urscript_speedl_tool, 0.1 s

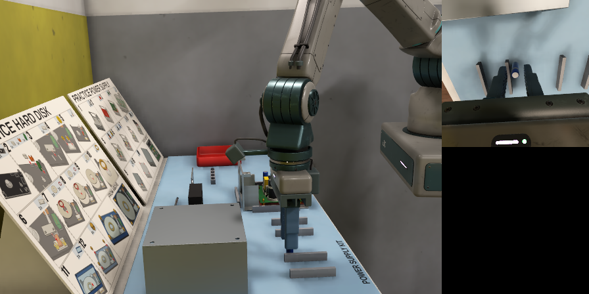R 102 320 670, 0 100 0, -3 0 100, 26. Base. Camera 369, -1 24 97, 100 3 0

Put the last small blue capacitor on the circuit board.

speedl(in_tool([0.000, 0.000, 0.000, 0.00, 0.00, 0.00]), a=5)
rq_move(254)
set_base([0.000, 0.000, 0.00])
